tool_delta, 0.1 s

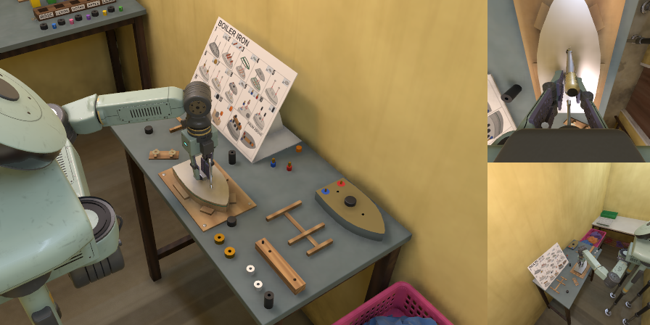R -115 965 1041, -1 100 1, -83 -1 -56, 19. Base. Camera 1023, 0 67 75, 100 0 0

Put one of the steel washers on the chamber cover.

R500500490500500500519 B500500500
